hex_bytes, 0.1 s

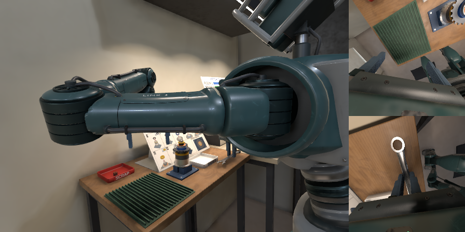R 270 319 855, 1 100 0, 71 -1 -70, 17. L -92 155 566, 1 100 0, 99 -1 13, 110. Base. Camera 1227, -1 13 99, 100 6 0

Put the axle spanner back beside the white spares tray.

7FA7FF83A80A809800ED8800800800800800800000800800800
